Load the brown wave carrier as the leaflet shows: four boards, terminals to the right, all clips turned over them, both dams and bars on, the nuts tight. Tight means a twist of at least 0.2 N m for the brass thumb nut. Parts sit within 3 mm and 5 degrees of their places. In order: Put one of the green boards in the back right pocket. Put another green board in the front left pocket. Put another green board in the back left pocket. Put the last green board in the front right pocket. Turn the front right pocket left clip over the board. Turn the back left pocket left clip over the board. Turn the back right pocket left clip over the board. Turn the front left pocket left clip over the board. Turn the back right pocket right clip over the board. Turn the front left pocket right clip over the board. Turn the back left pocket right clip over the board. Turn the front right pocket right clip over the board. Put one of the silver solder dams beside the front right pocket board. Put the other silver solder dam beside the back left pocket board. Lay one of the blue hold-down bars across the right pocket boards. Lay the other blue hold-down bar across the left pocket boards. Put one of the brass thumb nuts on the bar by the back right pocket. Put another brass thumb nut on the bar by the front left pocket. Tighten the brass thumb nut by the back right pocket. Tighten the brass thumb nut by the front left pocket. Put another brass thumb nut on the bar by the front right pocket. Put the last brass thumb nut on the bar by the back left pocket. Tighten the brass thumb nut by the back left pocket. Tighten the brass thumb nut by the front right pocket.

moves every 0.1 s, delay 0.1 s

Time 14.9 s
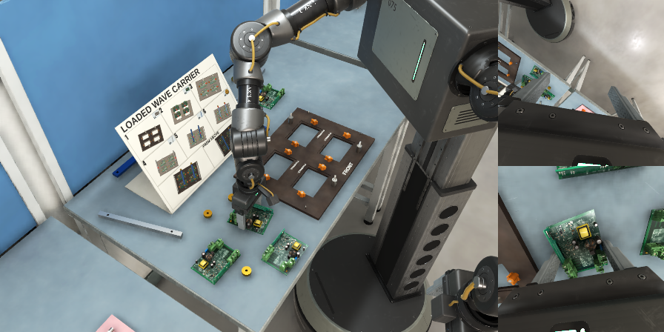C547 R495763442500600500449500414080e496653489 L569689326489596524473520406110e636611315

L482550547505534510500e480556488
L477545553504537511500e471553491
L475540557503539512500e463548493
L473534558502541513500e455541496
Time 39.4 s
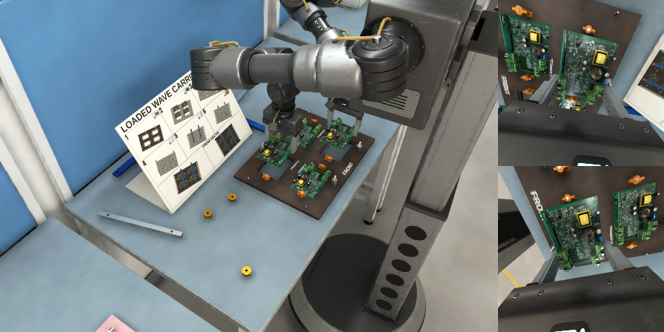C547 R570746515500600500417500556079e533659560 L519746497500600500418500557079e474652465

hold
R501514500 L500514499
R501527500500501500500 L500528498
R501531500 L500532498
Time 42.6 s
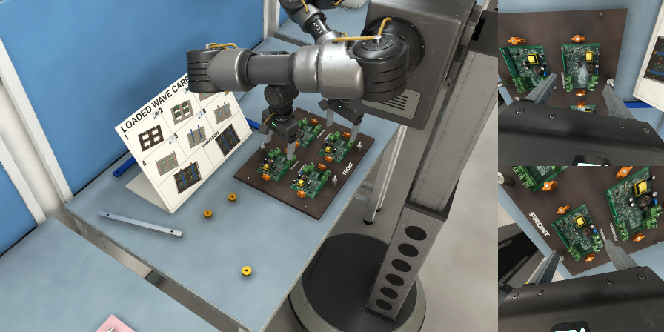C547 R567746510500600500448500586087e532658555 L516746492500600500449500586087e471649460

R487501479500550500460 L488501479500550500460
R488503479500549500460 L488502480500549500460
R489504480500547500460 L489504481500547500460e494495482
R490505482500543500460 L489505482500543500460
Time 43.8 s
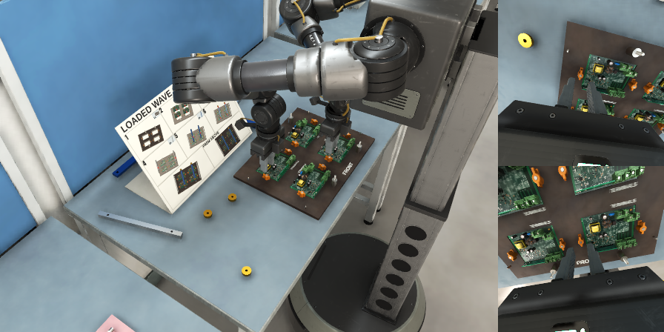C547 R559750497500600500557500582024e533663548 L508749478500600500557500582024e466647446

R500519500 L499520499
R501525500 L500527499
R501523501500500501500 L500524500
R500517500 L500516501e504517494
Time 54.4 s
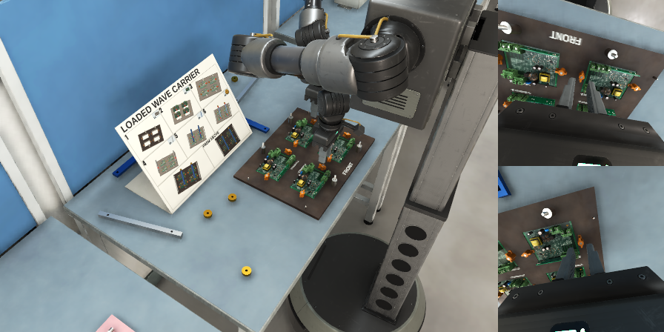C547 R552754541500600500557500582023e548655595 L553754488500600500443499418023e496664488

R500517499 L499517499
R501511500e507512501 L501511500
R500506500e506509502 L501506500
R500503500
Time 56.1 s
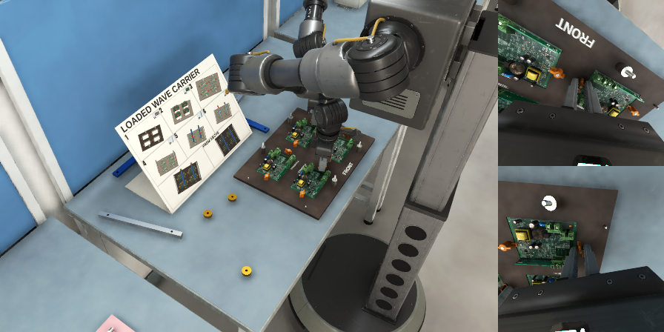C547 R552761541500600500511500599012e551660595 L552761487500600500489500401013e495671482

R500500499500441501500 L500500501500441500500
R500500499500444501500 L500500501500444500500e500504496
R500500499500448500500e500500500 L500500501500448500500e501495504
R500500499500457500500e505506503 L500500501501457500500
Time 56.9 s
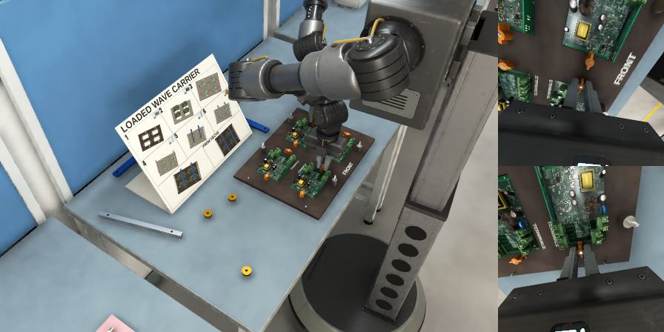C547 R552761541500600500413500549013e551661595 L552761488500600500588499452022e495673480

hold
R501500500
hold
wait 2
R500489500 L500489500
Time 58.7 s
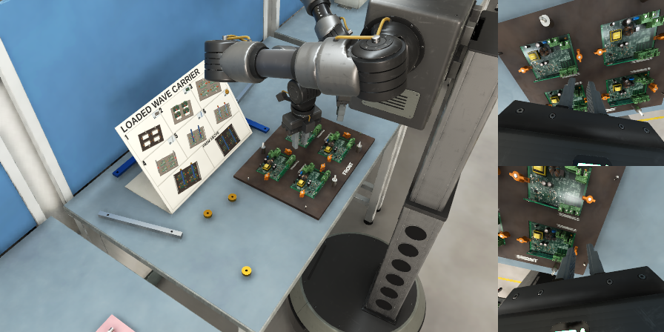C547 R573747528499600498527502596023e539660575 L532747500501600501578499562023e481654475

R514509487501527499500e490508465 L487509513499477500500
R509508493501516499500e498510483 L493508507500487501500
Re500505495 L498504503500495501500
hold
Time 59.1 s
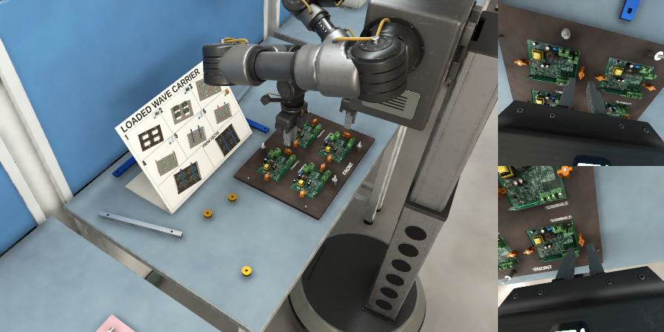C547 R577749524500600500557500582023e536663565 L527749505500600500557500582023e481656474

hold
R500500499
R500506499 L500506500
R500518500 L500518500
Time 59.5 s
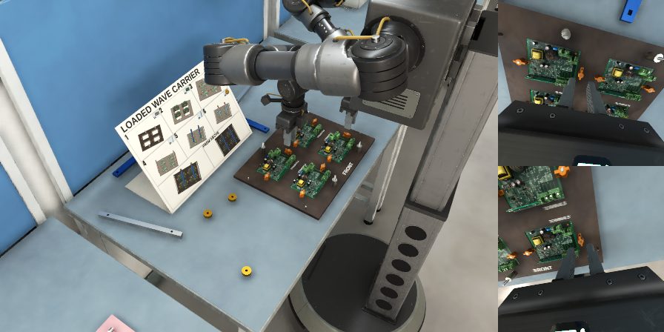C547 R577749523500600500557500582023e536663566 L527749505500600500557500582023e481656474

R500525501 L500527500
R500524501 L500525500
R500517501 L500518500
R500512499 L500511500
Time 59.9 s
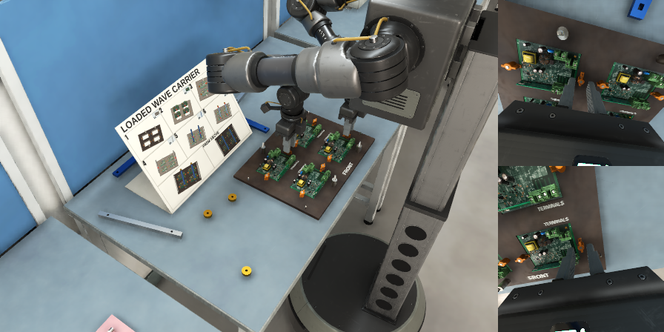C547 R578758524500600500557500582023e542671571 L527759505500600500557500582023e483663473

R500507499 L500506500
hold
L500501500
L500500500
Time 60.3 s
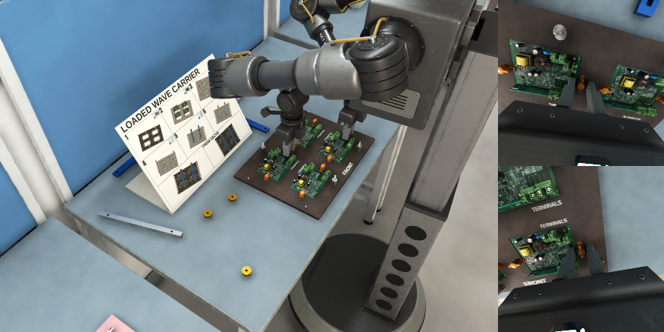C547 R577761523500600500557500582023e543672572 L527761505500600500557500582023e483664473

R500500500500500500477 L500500500500499500477
hold
hold
hold
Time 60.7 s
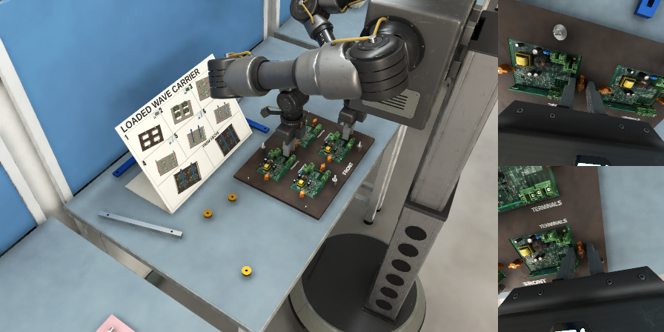C547 R577761524500600500557500582013e543672572 L527761505500600500556500583013e483664472

hold
hold
R500499500500490500500 L500500500500490500500
R500499500500469500500e504504505 L500500500500469500500e500505495
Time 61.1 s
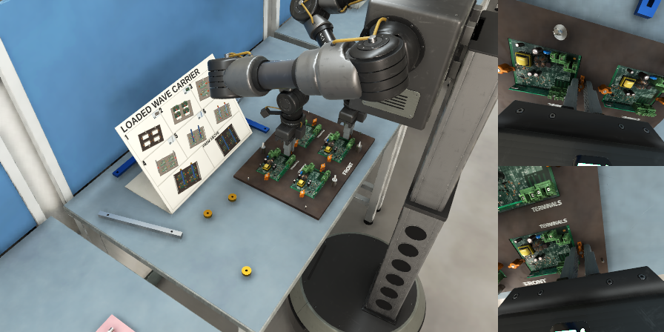C547 R577761524500600500553500585012e543672572 L527761505500600500553500585013e483665472

R500499500500451500500 L500500500500451500500
R500499500500443500500 L500500500500443500500
R500499500500442500500 L500500500500442500500e500505496
R500499500500441500500 L500500500500441500500e499501499
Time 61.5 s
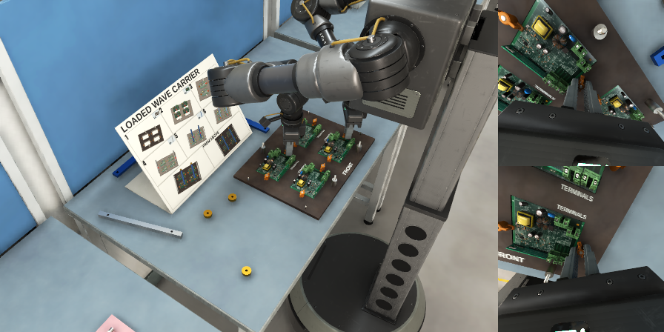C547 R577761524500600500483500599012e544673573 L527761505500600500482500598013e484668470

R500499500500443500500 L500500500500443500500e499501498
R500499499500447500500 L500500499500447500500e499499500
R500499499500456500500e504504504 L500500499500456500500
R500499499500469500500 L500500499500469500500
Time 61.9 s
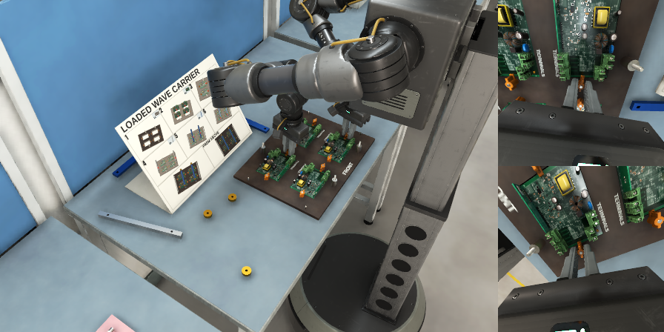C547 R577761524500600500421500562012e543672572 L527761505500600500421500561013e484668470

R500499499500482500510e506506506 L500500499500482500510
R500499499500492500500 L500500499500492500500
hold
R501500500
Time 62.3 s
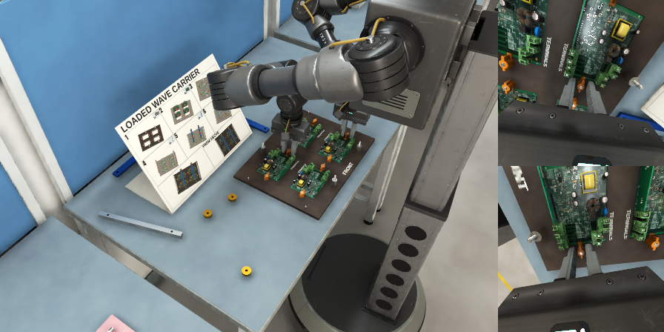C547 R577761523500600500412500548022e545674573 L527761505500600500412500548023e484669469

hold
hold
hold
R500489500 L501488500e496485507
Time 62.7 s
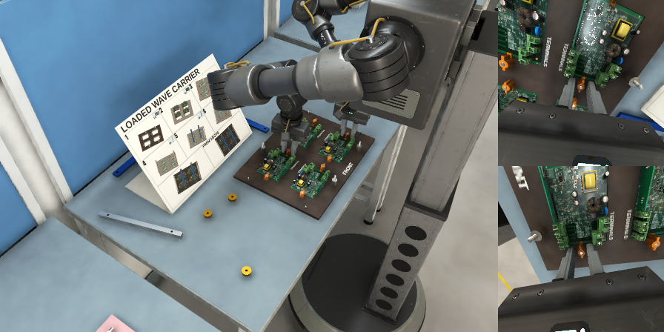C547 R577761524500600500412500548022e545674573 L527761505500600500412500548023e484669469

R500477500 L499476499e492472511
R498469500e478471483 L491467494500503500500e484463506
R497468502e474462480 L480468486500507500500e478463493
R490472507e481461495 L465475475500513500500e472467473
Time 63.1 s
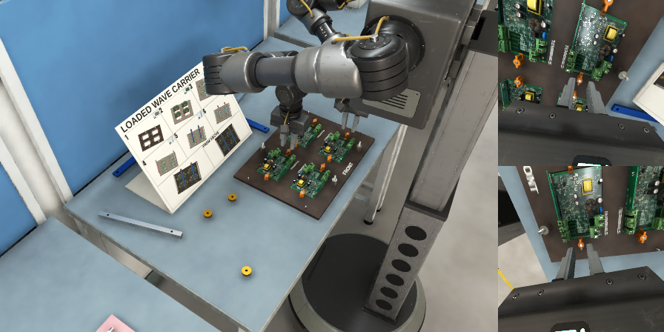C547 R577750524500600499412500548022e537664568 L524750503500600500414500552023e478656470

R482479513500499500511e493466518 L453486467500517500511
R473485521 L447495463500519500500
R465488528 L446499464500519500500
R457490535 L446499463500520500500
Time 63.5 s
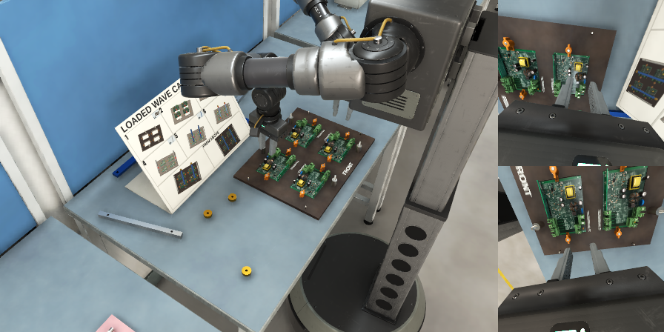C547 R567743532500600500412500548033e538650581 L503746489500600501430500571034e467648449

R452491538 L446497463500520500500
R450493539e525471546 L450497465500519500500e492482450
R448495540500499500500 L451499466500518500500e495484457
R447498541 L453499467500517500500e497484460
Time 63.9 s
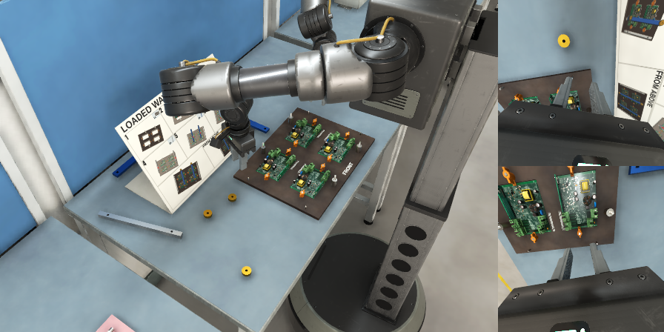C547 R547740547500600500412500547033e548639600 L482746475500600500451500587034e463641428

R447499541 L453498468500517500500
R448500541 L455498469500517500500
R448501540 L455498469500517501500
R448503541 L453498468500517501500e504497469
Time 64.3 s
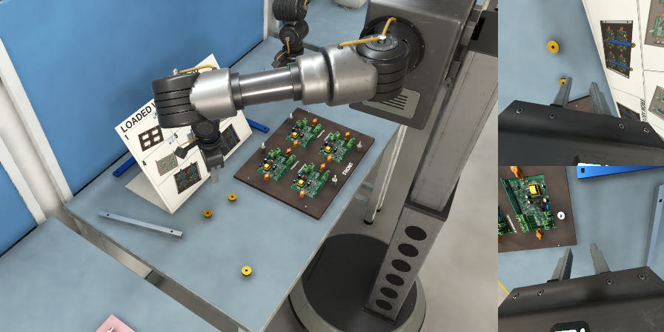C547 R526740564501600499412501547033e552634606 L464745462501600500473500596034e463636414

R448504540500499501500 L451498466500518500500
R450506539 L450499464500518500500
R451507537 L448498464500519500500
R458508532 L448499466500519501500
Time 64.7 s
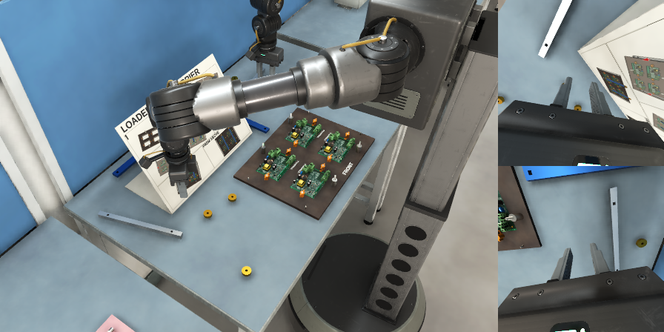C547 R505742580500600499411501546033e549635602 L443744447501600500498500600034e464635405

R466508527 L448500472500518501500
R475509521501499500500 L448504478500516501500e498511514
R480509515 L449507486500515501500e497521525
R488508508 L457509492500513500500
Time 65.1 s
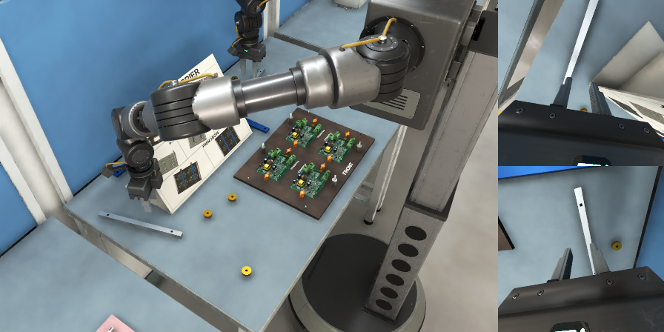C547 R494746589501600499411501545033e544640594 L422746438500600501521499598034e464639410

R495507504e499511495 L467507497499510500500
R499504502 L482503500499506501500
hold
L500500500500500501500
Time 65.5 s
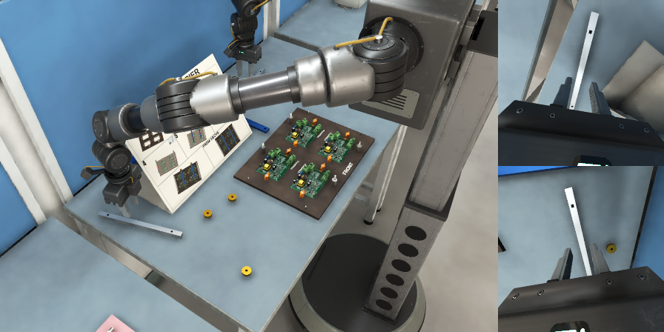C547 R492748591500600500411501545033e543643593 L413748438501600500531500595034e463644420

hold
R500500499
R500510500 L503504499
R500528502 L510510497
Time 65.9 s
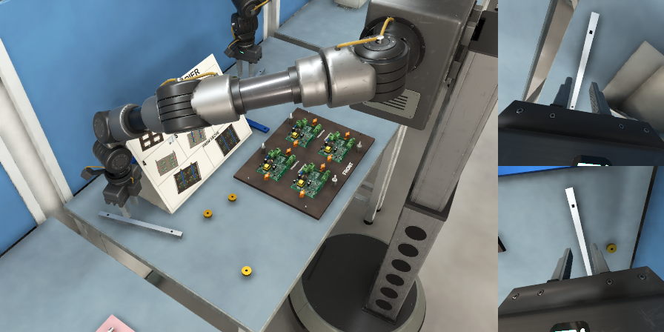C547 R492749590500600500411500545033e543643593 L413748437500600500530500595034e463644420

R501538501 L512518495
R500537499 L507523496
R500527499e501528485 L502528498
R500516500 L500530500
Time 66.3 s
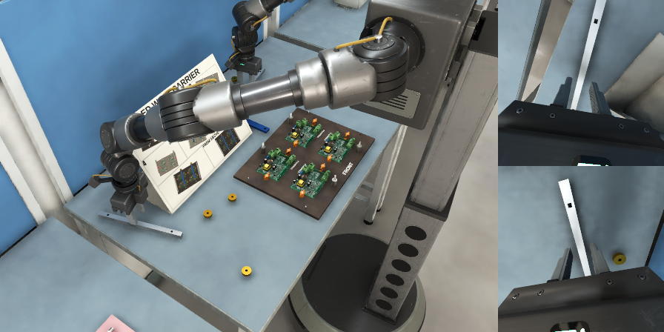C547 R493762590500600500411501545033e542656585 L416757436500600500530500595034e465650420

R500507501500500501466 L500526501
L500515501
L500505501500500501466
hold
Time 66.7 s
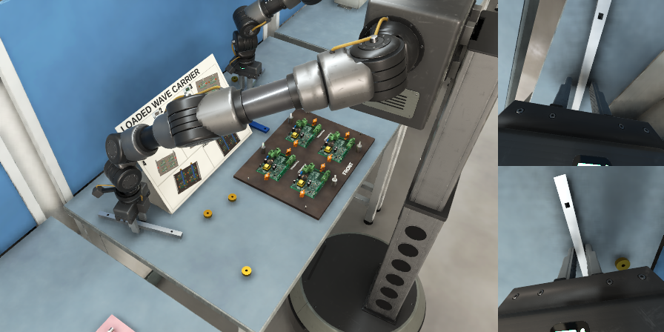C547 R492764591500600500411500545014e543658585 L416764436500600500530500595034e467657424

R500500500 L500500499
R500500500
hold
hold
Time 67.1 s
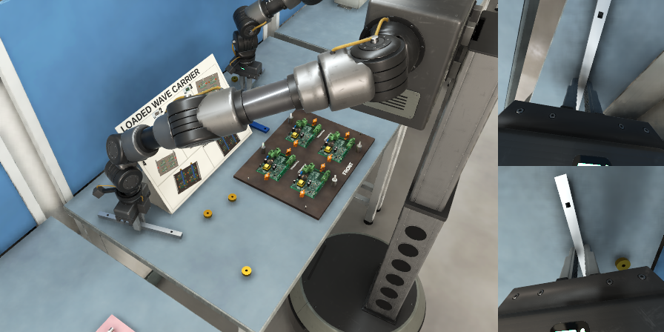C547 R493764591500600500411500545013e543658585 L416764436500600500530500595014e467657424

hold
hold
R500487500 L500488500
R500473500 L501474500
R500459501 L507458500500499500500
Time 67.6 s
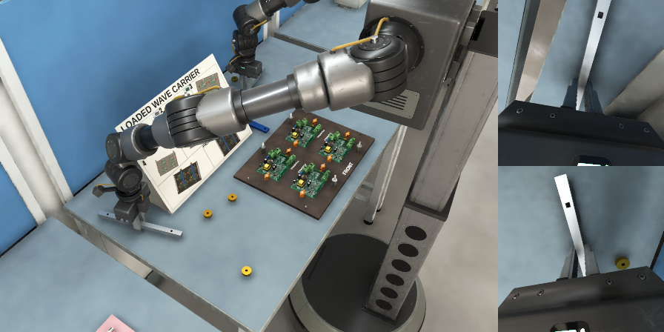C547 R492760591499600500411500545013e543654588 L416760436500600500530500595014e465652421

R505455498500499499500 L518452501
R513460493500494499500 L538460503500497500500e502466450
R524472485500489500500 L556474504500496500500e509481447
R538482476500481500500 L566487505500495500500e511492454
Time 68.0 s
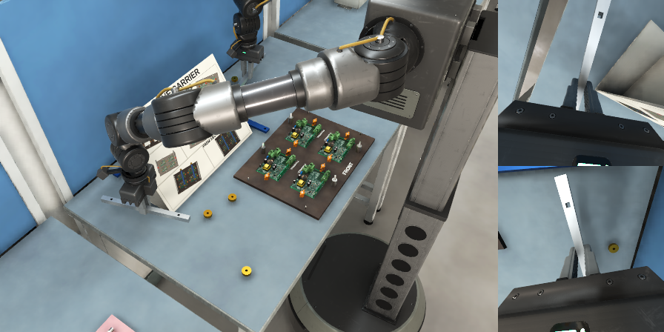C547 R497745588500600500408500538013e547641598 L430745437499600499527501596014e465639402

R549486468500476500500 L566492506500496500500e510497467
R555491464499473499500 L562495506500496500500e508499477
R558494463499471499500 L558495506500497500500e506499484
R558498463499470499500 L553498509500500500500e503503493
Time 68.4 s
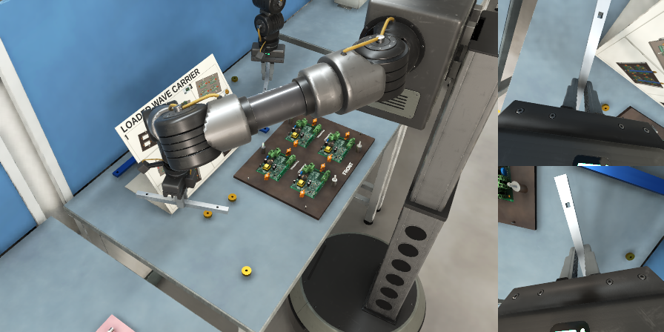C547 R515741576499600500400499508013e553635606 L452742439498600499522501598014e468638392

R557499463500471499500 L549501513500504500500e499504503
R558502462500471499500 L547502517500507499500
R558504462500471500500 L545502519500509499500
R559506462499471500500 L547502520500510498500
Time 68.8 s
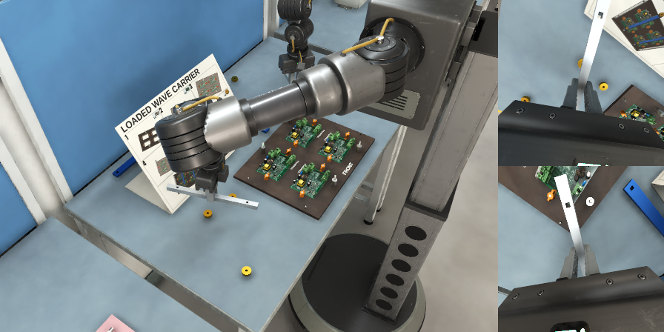C547 R541741559499600500407499463013e555637607 L473743445497600500529501596014e468640394

R558507462500471499500 L549503521500510499500
R557508463500471499500e487536476 L552503522500511499500
R555511464500472499500 L556504524500512499500
R546513470500477500500 L558505525500513499500
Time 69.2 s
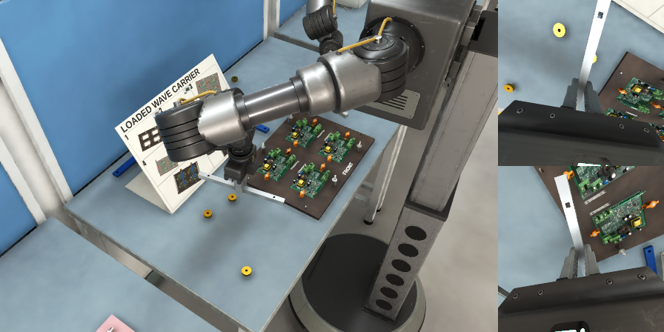C547 R564745544500600499430500429013e550650599 L494744454499600500544500590014e465647408

R536513477500482500500 L557507525500512499500
R522511486500489500500 L547511520500510499500e504523555
R510508494500495499500 L532513514500507499500
R503504498 L516510507500504499500
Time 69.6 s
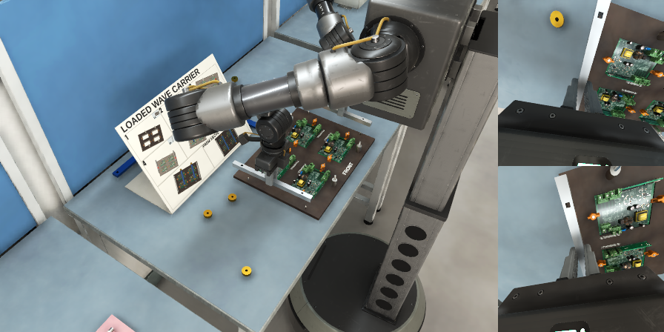C547 R574749537500600499443500418013e547660589 L513748462499600500556500583014e467656430

R501501499500500500500 L506504502
hold
hold
hold
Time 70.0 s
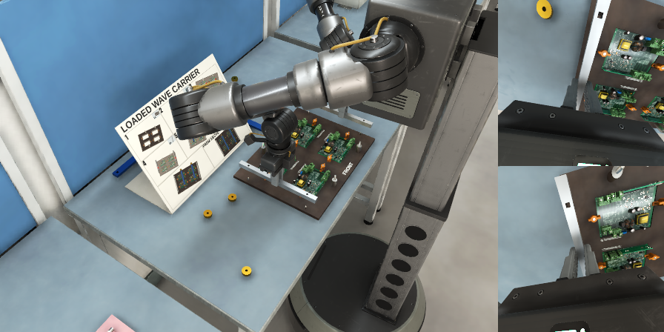C547 R574750537500600499443500418013e547660589 L515749463500600500557500582014e467657431

R500512501 L500512500
R499523501 L499523500
R499524501 L499525499
R499516500 L499516499
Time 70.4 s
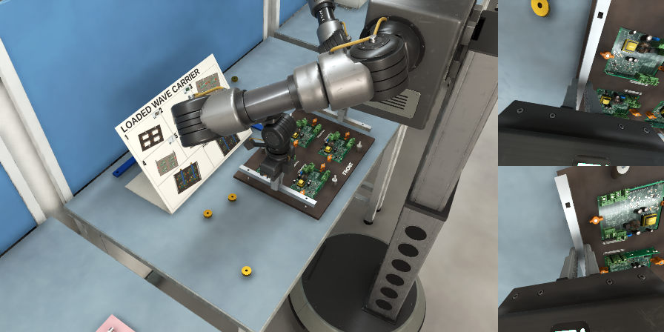C547 R574756537501600500444500417013e551666592 L514756463500600500557500582014e469663428

R500510499 L500510499
R500507500e508509504 L501507500
hold
L500501500
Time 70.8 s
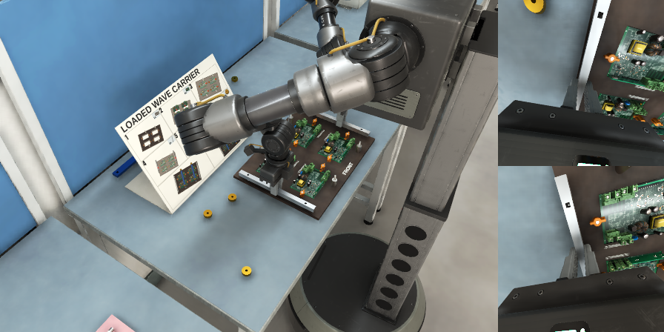C547 R574760537500600499443500418013e554669593 L515760462500600500557500582014e470665427

hold
R500500500
hold
R500502500 L500501500
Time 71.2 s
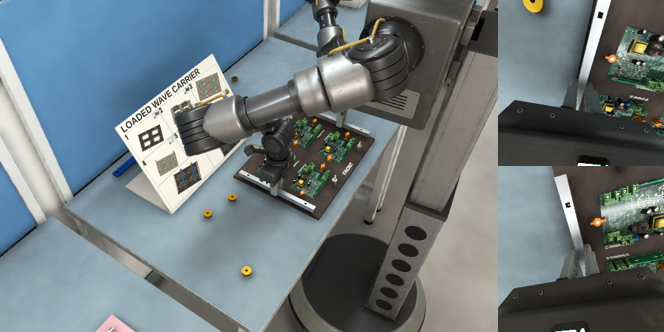C547 R573760537500600499443500418013e555669593 L514760462500600500557500582014e470665427

R500504500 L500504500
R500505500 L500505500
R500504500 L500504500
R500503500500500500511 L500503500500500500510
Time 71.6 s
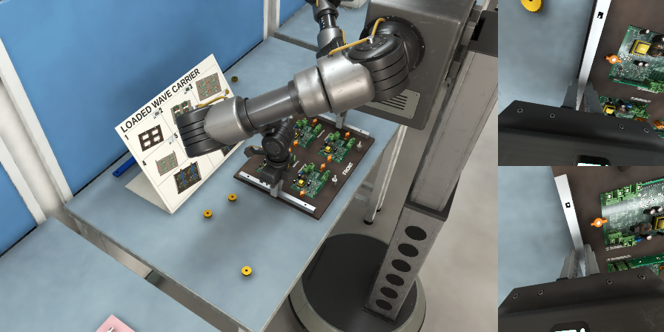C547 R573762537500600499443500418013e556670594 L514761462500600500557500582014e470666426

hold
hold
hold
hold
hold
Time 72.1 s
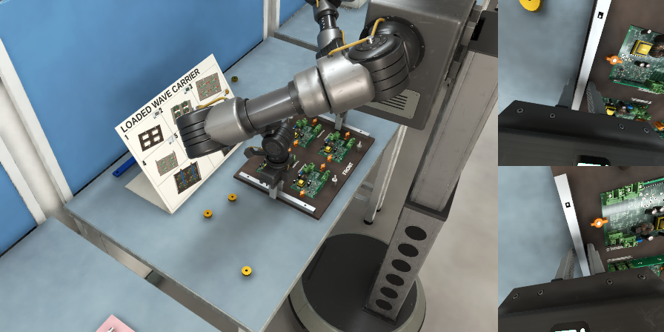C547 R573762537500600499443500418024e556671594 L514762462500600500557500582024e470667426

R501492500 L500492500500500501536
R501483500 L500483500
R500474500 L500474500500500500500
R499470500 L500470500
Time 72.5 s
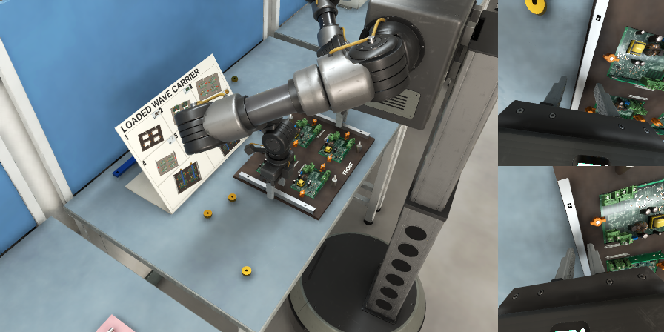C547 R574756537500600499443500418024e553667593 L514756462500600500557500582060e469663428

R500472500 L500472500
R500478500 L501478500e494481512
R500488500 L501487500
R500495500
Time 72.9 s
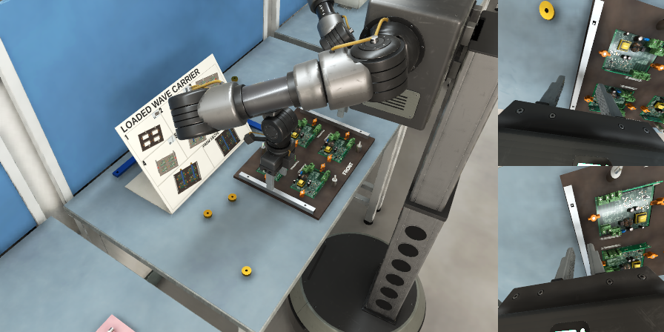C547 R573747537500600499443500418024e547660590 L514747462500600500557500582060e466656431

hold
hold
hold
B502500495
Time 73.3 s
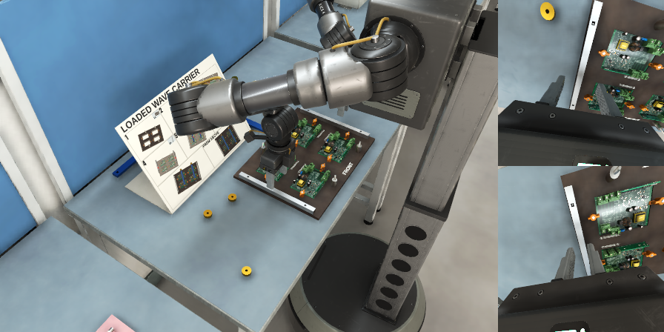C547 R573747537500600500443500418024e547660590 L514747462500600500557500582060e466656432

L500500500 B507500482
B514500463
B520499447
B524499437
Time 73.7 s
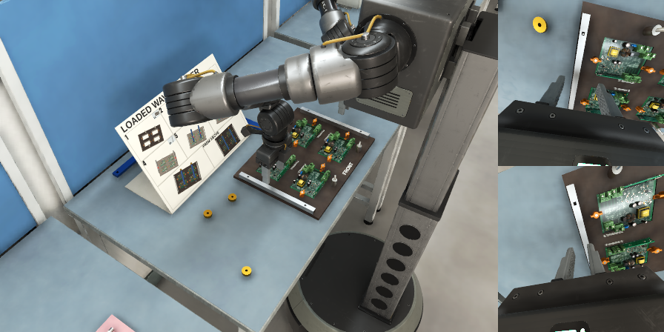C547 R575747542500600500436500423024e553660597 L510747472500600501564500577060e459656446

R500501503 L499500504 B524499437
B522499443
B516499455
B509500476
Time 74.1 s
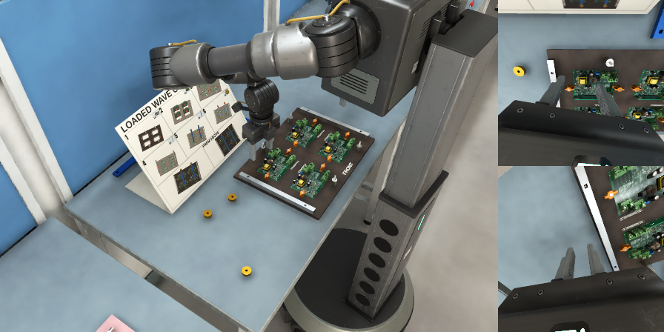C547 R579747551500600499425500434024e566660608 L503747494500600500575500566060e449655475

L501500496
R499499497
hold
R499500500
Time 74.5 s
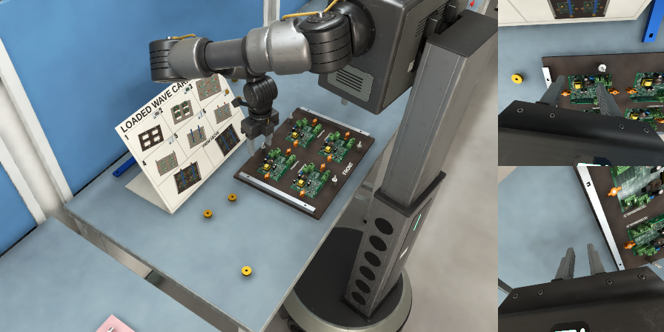C547 R579747551500600500424500435024e567660609 L503747494500600500576500565060e448656477

hold
hold
hold
hold
